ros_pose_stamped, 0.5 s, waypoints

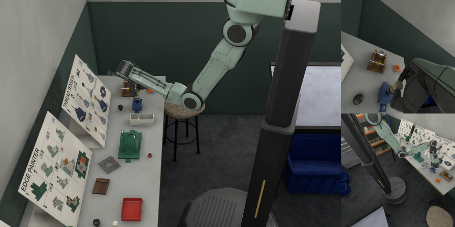R 594 -166 98, 1 1 -100, -9 -100 -1, 10, tips 22 35 129, 24 75 131, 8 54 76, -14 51 67. Base. Camera -103 1222 1313, 26 -70 -66, -94 -34 -1
pose: {position: {x: 0.5942, y: -0.1655, z: 0.0977}, orientation: {x: -0.999, y: 0.044, z: -0.007, w: 0.004}}
gripper: {position: 0.0102}
thumb: {thumb_x: 0.0223, thumb_y: 0.0353, thumb_z: 0.1286}
index: {index_x: 0.0235, index_y: 0.0755, index_z: 0.1310}
middle: {middle_x: 0.0081, middle_y: 0.0537, middle_z: 0.0761}
ring: {ring_x: -0.0137, ring_y: 0.0507, ring_z: 0.0674}
base: {forward: 0.0000, left: 0.0000, turn_left: 0.000}

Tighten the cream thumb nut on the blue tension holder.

pose: {position: {x: 0.5943, y: -0.1634, z: 0.0986}, orientation: {x: -0.964, y: 0.264, z: 0.000, w: 0.002}}
gripper: {position: 0.0104}
thumb: {thumb_x: 0.0223, thumb_y: 0.0342, thumb_z: 0.1287}
index: {index_x: 0.0236, index_y: 0.0764, index_z: 0.1310}
middle: {middle_x: 0.0081, middle_y: 0.0537, middle_z: 0.0760}
ring: {ring_x: -0.0137, ring_y: 0.0498, ring_z: 0.0673}
